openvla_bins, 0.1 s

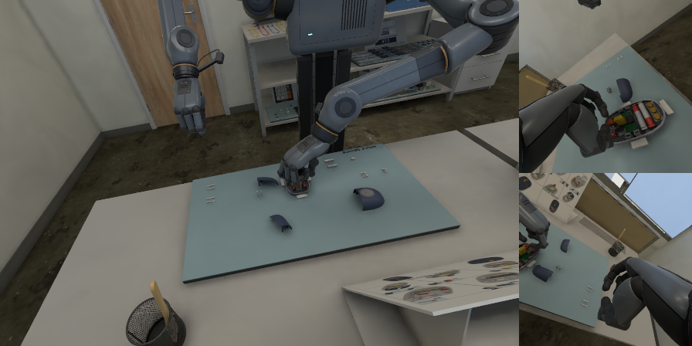R -154 -113 683, 14 76 63, -3 64 -77, 2, tips 17 33 108, 25 59 109, 6 44 75, -13 40 67. L 105 19 677, 12 77 63, 94 -30 18, 3, tips 17 -33 108, 25 -60 109, 6 -44 73, -13 -40 66. Base. Camera 1259, -14 -76 -63

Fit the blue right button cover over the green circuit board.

128 128 128 128 128 128 7 128 128 128 128 128 128 128 128 128 128 128 128 138 122 119 127 124 125 8 128 128 128 128 128 128 128 128 128 128 128 128 128 128 128
